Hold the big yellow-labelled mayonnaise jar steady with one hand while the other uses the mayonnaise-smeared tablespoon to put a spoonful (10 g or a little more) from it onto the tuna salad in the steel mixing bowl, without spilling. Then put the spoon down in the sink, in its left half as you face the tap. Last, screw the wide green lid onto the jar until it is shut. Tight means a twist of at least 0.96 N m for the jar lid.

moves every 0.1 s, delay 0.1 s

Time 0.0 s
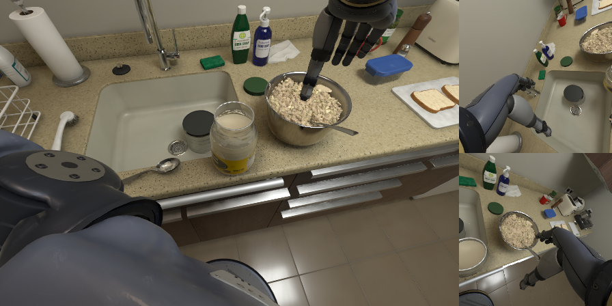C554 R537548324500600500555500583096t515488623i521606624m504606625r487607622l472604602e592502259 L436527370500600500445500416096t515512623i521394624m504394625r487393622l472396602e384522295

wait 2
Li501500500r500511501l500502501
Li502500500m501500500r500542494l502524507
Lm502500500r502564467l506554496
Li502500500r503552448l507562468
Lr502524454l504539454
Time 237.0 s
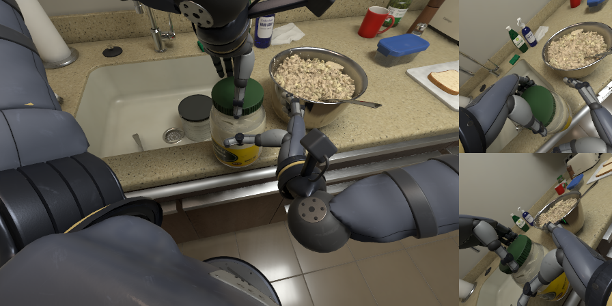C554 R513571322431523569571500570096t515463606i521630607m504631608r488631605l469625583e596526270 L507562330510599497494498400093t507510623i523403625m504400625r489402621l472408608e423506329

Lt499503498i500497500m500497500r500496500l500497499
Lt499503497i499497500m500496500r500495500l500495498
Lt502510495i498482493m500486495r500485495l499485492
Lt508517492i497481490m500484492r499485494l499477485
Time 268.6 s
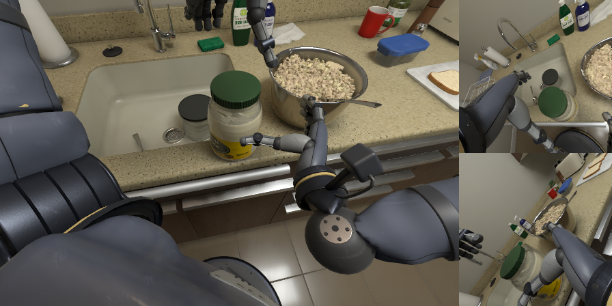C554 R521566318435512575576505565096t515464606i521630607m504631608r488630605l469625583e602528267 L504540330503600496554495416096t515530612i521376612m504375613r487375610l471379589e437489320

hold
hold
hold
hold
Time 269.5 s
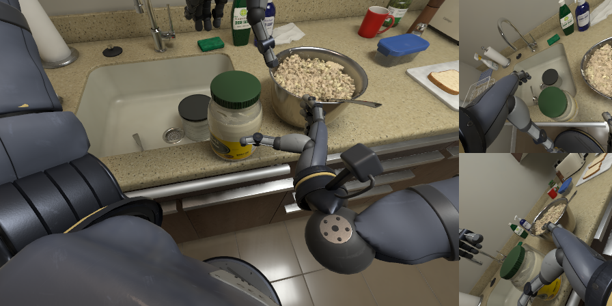C554 R521566318435512575576505565096t515464606i521630607m504631608r488630605l469625583e602528267 L504540330503600496554495416096t515530612i521376612m504375613r487375610l471379589e437489320

done
